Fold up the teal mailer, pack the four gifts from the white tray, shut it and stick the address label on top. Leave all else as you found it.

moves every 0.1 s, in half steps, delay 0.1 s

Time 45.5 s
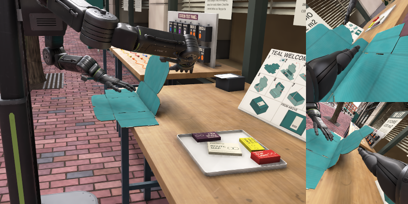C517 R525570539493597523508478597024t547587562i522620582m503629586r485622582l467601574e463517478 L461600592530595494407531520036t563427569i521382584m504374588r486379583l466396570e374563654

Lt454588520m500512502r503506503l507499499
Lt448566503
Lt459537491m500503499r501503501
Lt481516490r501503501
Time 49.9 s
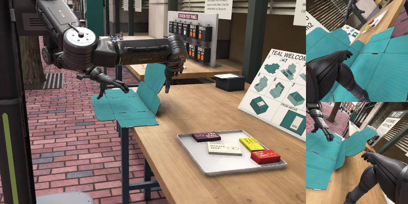C517 R514571535494597524514477596080t513469589i517610590m504610591r490611588l474604571e448531479 L457599591528596493409528529081t513531589i518390590m504389591r490389588l474395570e372562657

R365520465504534505500 L518476536510546513500
R356520464504536505500 L520474535510546513500
R354520470505536506500e380410420 L522476534508544514500
R357522475505534506500e370438445 L524476533508544514500
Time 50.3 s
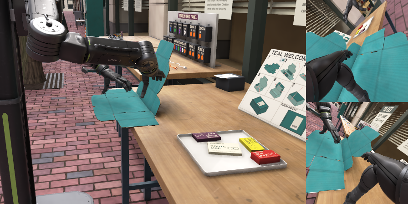C517 R495574529497596527532476591080t513469589i517610590m504610591r490611588l474604571e430524464 L459596596520598493417520551081t513531589i518390590m504389591r490389588l474395569e384556670

R353526477506536508500e347470468 L526476534508544514500
R350530478507538506500e315510499 L528474533508546514500
R347536486509540505500e287540533 L530474532508546514500
R350544503512540503500e273562575 L532474532510546513500
